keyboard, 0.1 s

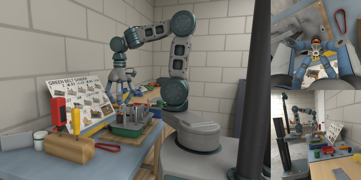R -72 192 830, 0 100 0, -100 0 0, 40, tips 0 -29 157, 30 0 157, 0 30 157, -30 0 157. Base. Camera 370, 0 17 99, 100 -1 0

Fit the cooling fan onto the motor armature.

> f2 x15
